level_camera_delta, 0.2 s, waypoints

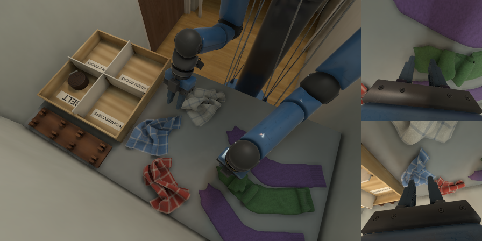R -47 586 309, -23 91 -33, 82 0 -57, 30. L 145 692 89, 1 100 -1, 72 -2 -69, 34. Base. Camera 731, -4 93 37, 100 4 0

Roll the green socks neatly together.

R500500500 L498518502500500501500 B500500500
